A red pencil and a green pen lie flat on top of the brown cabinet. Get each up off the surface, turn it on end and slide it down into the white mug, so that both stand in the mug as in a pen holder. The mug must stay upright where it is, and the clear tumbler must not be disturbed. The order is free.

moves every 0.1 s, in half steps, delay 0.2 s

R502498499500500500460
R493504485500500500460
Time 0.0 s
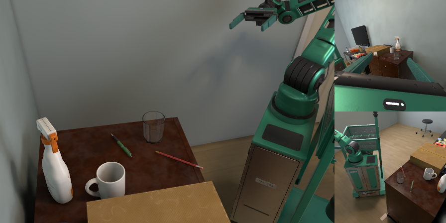C538 R587626564443507418421524557128e706580588

R479512463500500500460
R458520439
R439528421504498502460
R431532412512492509460
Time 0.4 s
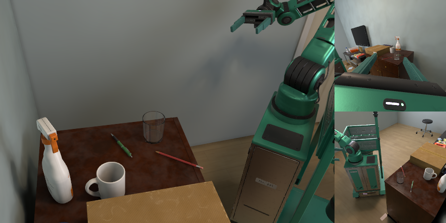C538 R582629558443507418421524557088e701577588

R436532411524482517473
R440532413532474525500e385492554
R442532413536470530500e380496551
R446530418536468533500e376498543
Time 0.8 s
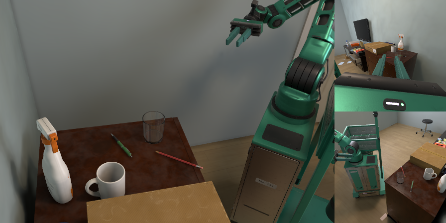C538 R568636539452513413413507549032e682571594

R449530418535468536500e375498534
R453530420534468537500e376500526
R453530420534466540500e374502520
R457528422530466542500
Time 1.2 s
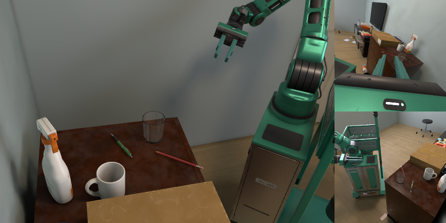C538 R556643521469526408407473524032e659568597

R457528422530466545500
R461528421530466545500
R460530420528466546500
R464528421525470549500
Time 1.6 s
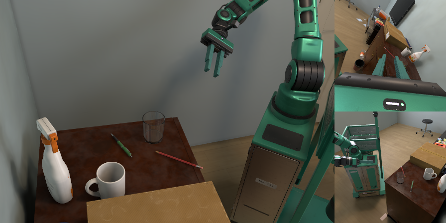C538 R546650504483539409419442490032e637565594

R462530418527470550500
R466530420527474550500
R464530419526478553500e428496460
R466530415527482555500
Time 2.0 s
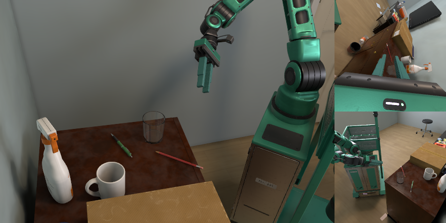C538 R538657487488550414449423462032e621561584

R468532413530486555500
R471532414533494553500
R470532417535502551500
R475530423534508544500
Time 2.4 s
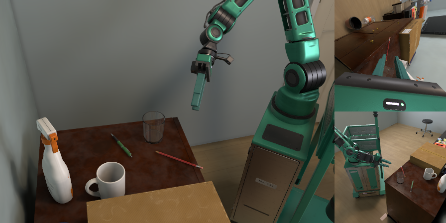C538 R531665469475561424487421441032e612554567

R483524442531512534500e469490431
R487520451529514528500e468494436
R489518460526516523500e466498433
R495514464524516517500e464502434
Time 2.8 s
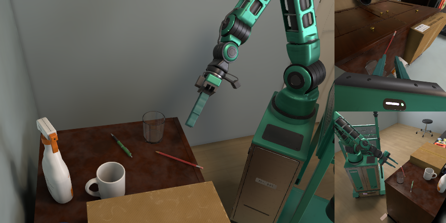C538 R526671455453567442503435424032e609548547

R496514472523518513500e460506442
R498512474523518513500
R498514474523516513500
R498514474523516510500
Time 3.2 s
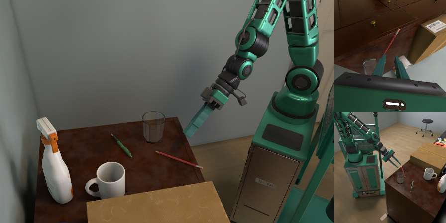C538 R525674448440569459501449414032e606547530

R500518477523520507500
R503518478524522504500
R504518479525522503500
R502518480525522503500
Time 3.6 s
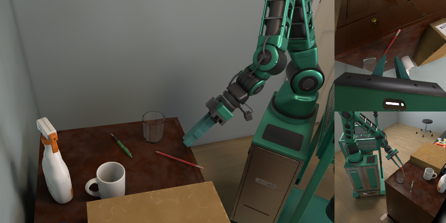C538 R524677443432570478492464407032e597552514

R506524478528526501500
R507530479534532499500
R511532484536532495500
R511534491531530491500e470564399
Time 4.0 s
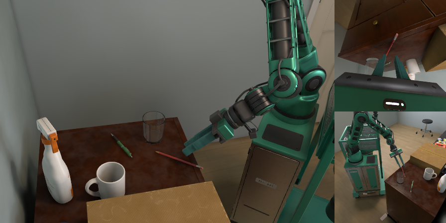C538 R524682439430571506475483405032e587562491

R507526499521522494500e488542433
R506512498510510497500
hold
hold
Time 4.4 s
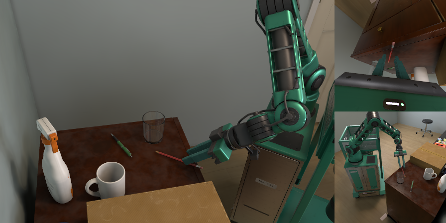C538 R526687437436572528460500408032e585570475

hold
hold
hold
hold
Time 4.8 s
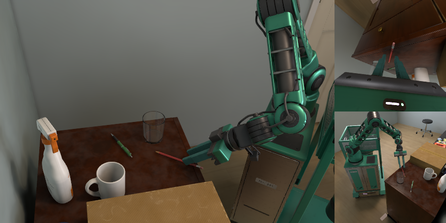C538 R526687438436572528460500408032e585571474

R502498499
hold
R503498498
hold
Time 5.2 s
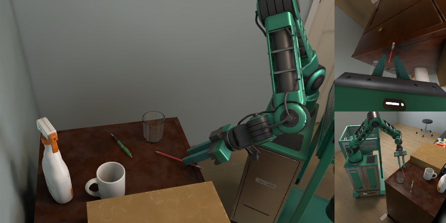C538 R526687438436572528460500408032e585570475

hold
hold
R502502499
R502506499e494502502
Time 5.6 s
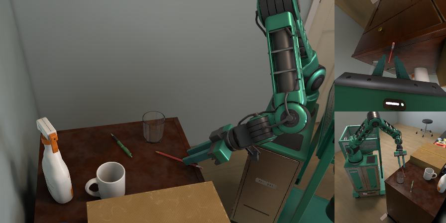C538 R526687437436572528460500408032e585570474

R500510497e499500498
R500510497e499502498
R499510498e497502500
R500510497e497502500
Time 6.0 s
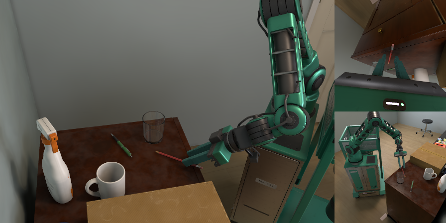C538 R526689437436572528460500408032e587570473

R503510498e497502500
R502510499e496504501
R502508499
R502510499
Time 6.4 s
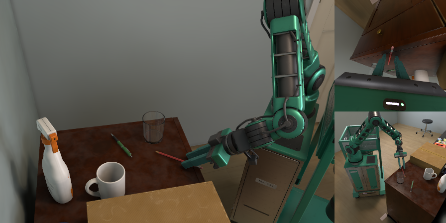C538 R526692437436572528460500408032e589570470

R502498499
hold
hold
hold
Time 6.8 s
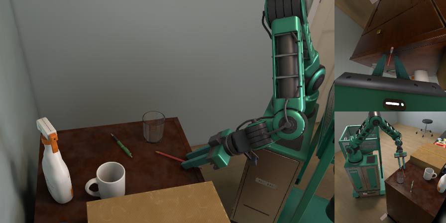C538 R526691437436572528460500408032e590570470

hold
hold
R503498500500500500468
hold
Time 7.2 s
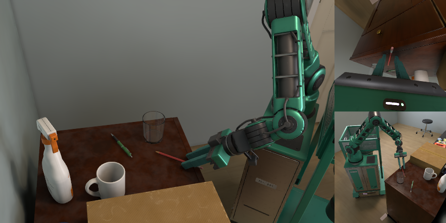C538 R526692437436572528460500408032e590570470

R502500499
hold
hold
hold
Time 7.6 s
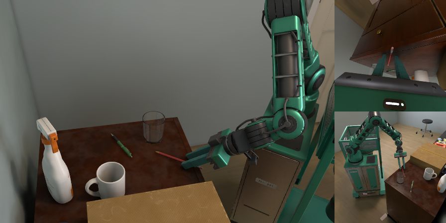C538 R526692437436572528460500408006e590570470

hold
hold
R500490497497502502500
R496470495486506505500
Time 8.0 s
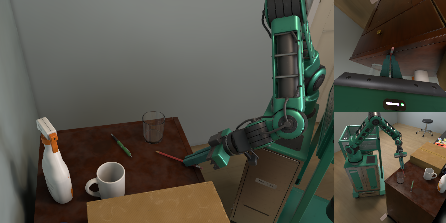C538 R526692437436572528460500408006e590570470

R490448490473510511500
R478430482461514515500
R469420473452518517500
R461416470444522516500
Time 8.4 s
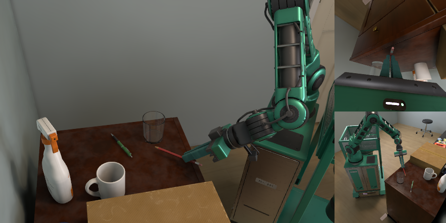C538 R523682435433571519454481413006e593564478

R457418470441522513500
R454420470441520508500
R451422470437520504500
R451424470434522500500
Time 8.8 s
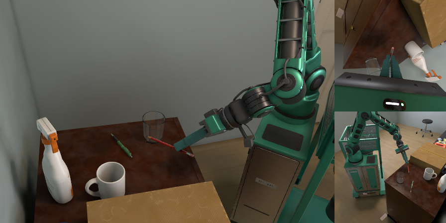C538 R515667430428570504446448434006e598557488

R449428471435522495500
R448432469434522490500
R446438473436522486500
R445440472435524482500
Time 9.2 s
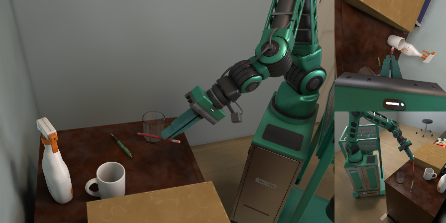C538 R502650423429568481435426480006e602550504

R443448473436524476500
R442458471436524474500e439524552
R439468471438524470500
R437476471438526462500
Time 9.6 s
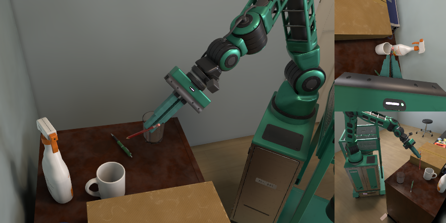C538 R490638417434565462425440526006e598551513

R441486470442524461500
R446500473449520464500
R457512478460516468500
R469520483470514475500
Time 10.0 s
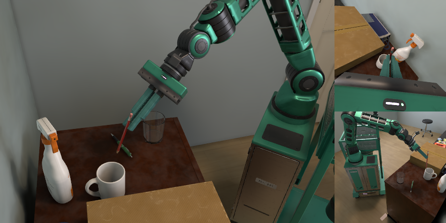C538 R477635411444563446421480558006e583559521

R485518487482508484500
R494510495492504493500
hold
R505498496
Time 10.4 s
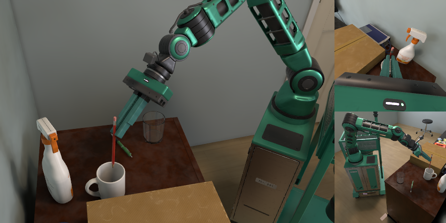C538 R472639409449562440424500565006e575565524

hold
hold
R502498499
hold
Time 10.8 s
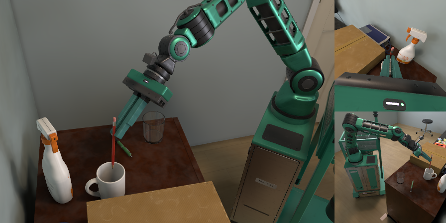C538 R472639408449562440424500565006e575565524

hold
R500522497
R499548496
R498566494
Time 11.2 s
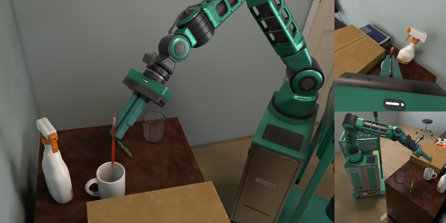C538 R472641408449562440424500565006e574566524

R498570494
R497572492
R499564493
R501552494
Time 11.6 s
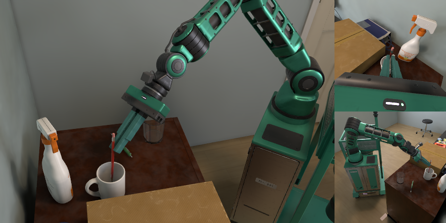C538 R471656407449562440424500565006e567572523

R498540497
R499520498
hold
hold
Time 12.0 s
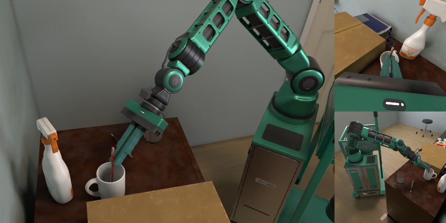C538 R471664406449561440424500565006e563576522

hold
R498500494511500491500
R493500488521500481500
R493500485524500479500
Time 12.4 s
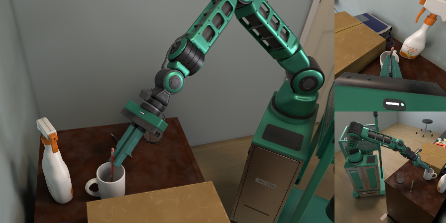C538 R470664406450564442424500565006e563576520

R493500491521500484500
R498500494513500490500
hold
hold
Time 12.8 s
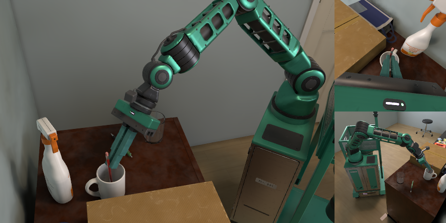C538 R469664404460578452424500565006e563578509

hold
R502498499500500500500
hold
hold
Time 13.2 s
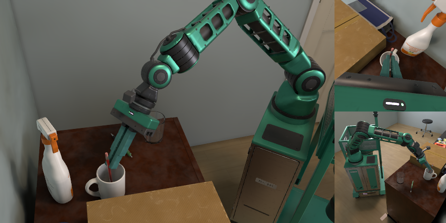C538 R469664404459578452424500565006e563578509

hold
R502498499500500500526
hold
hold
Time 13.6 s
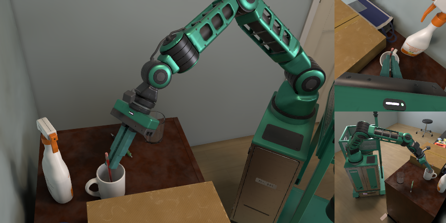C538 R469664404460578452424501565006e563578509

hold
hold
hold
R504486512510496510500
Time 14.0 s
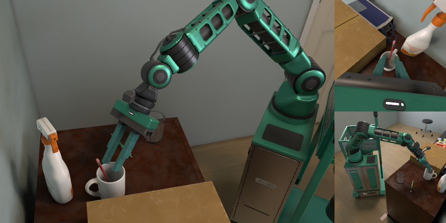C538 R469664404460578452424501565032e563578509

R508476527522490521500
R511476540535484531500
R507484555548480536500
R508490562559478533500
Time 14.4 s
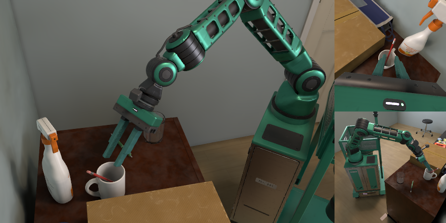C538 R469661409452578460421481558032e569571507

R508500565566476530500
R507510561571474523500
R508516559575474515500
R509526557578476505500
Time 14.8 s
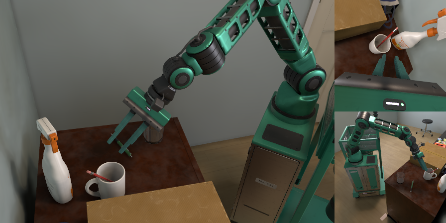C538 R470661423439578486421443525032e580565496

R510532555579476497500
R512542551577476485500
R514546550572476479500
R516556546568478473500
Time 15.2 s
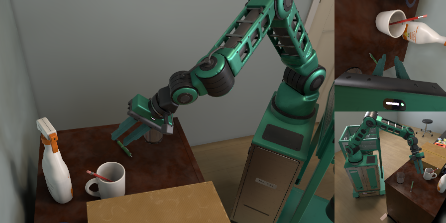C538 R472667435440578518421444477032e582571478

R516558543561480468500
R515562536550484466500
R512558529539486469500
R510550520529490475500
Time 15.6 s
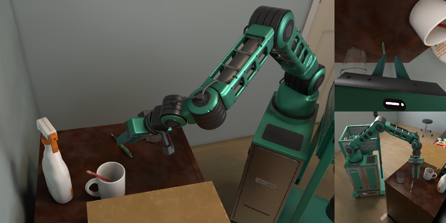C538 R475679444452577543418479446032e579586461

R509540511519494482500
R506522505510496490500
hold
hold
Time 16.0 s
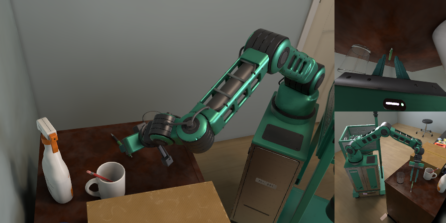C538 R476688447460576552420500440032e578596453

hold
hold
R500508500
R499518498
R502520499
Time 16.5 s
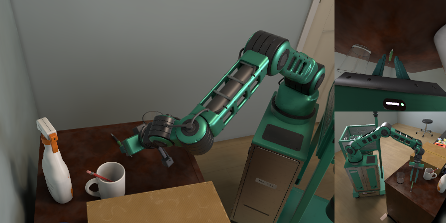C538 R476688447460576552420500439032e577596453

R502512499
R502506499
hold
hold
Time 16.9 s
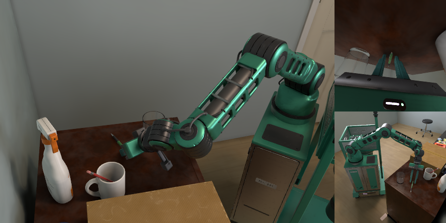C538 R476692447460576552420500440032e576598453

R502498499500500500468
hold
hold
hold
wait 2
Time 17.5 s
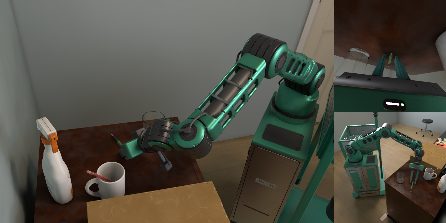C538 R476692447460576552420500440013e576598453

R502494499498500501500
R500474497495502509500
R499450496488506517500
R497428490477510528500
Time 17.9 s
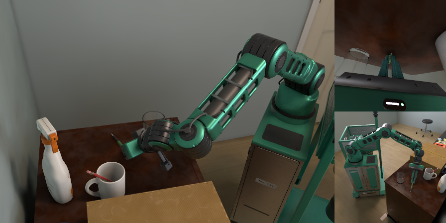C538 R476691447460576552420499440011e577596454

R492416486467514536500
R489410483458516540500
R490412480451516538500
R490410477443516537500
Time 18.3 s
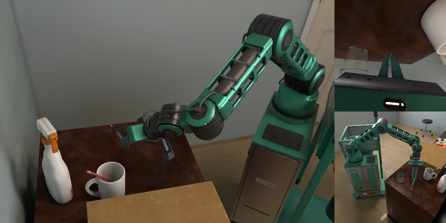C538 R474676444447574541419470450011e581580466

R490418475439514532500
R489420473432514527500
R490426467428514521500
R492430463425512511500
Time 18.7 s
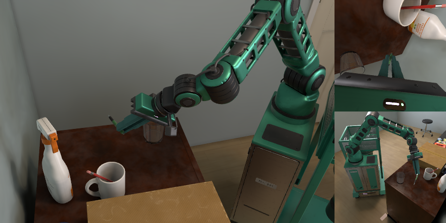C538 R471658440431571518427434480011e588564485

R494436457422510505500
R494444454421510496500
R497454447419508487500
R497462441420506479500
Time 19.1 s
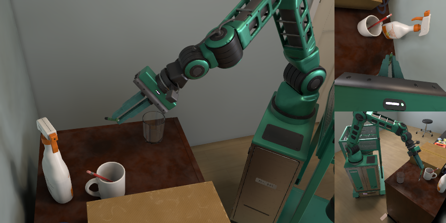C538 R469643432427566486433431526011e592556503

R499474437424504471500
R502488440433504466500
R502502448444502467500
R502512460459500474500
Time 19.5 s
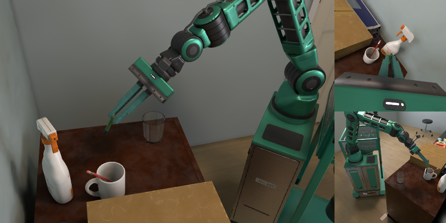C538 R469636419436562454427469560011e587557516

R500518474472498481500
R502512486486500488500
R501504494
R503500498500500500500
